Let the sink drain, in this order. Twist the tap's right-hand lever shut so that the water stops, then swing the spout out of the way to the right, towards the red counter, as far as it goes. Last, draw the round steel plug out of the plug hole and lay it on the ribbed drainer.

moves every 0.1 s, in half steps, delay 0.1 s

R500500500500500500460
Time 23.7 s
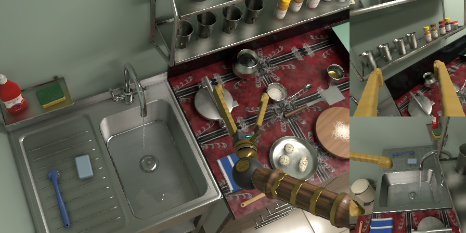C564 R581824436504525597599515492140

R489512505500498500460
R472530515498494498460
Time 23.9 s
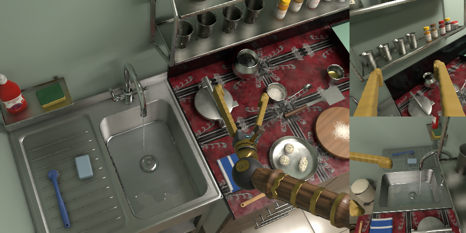C564 R580824436504525597599515492140

R453550526498490496500
R441564532498486496500
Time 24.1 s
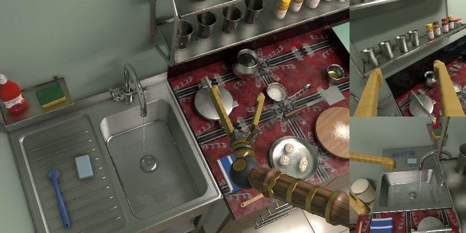C564 R575830439501526597599513496134

R432572536498484496460
R430576537497484494460
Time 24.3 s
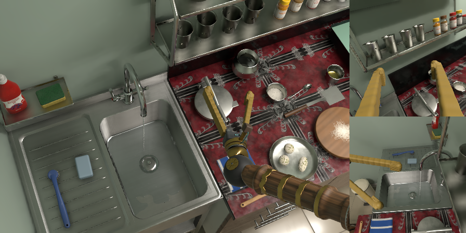C564 R570836441497526596599512499122

R428576537497484494460
R430576537496484496460
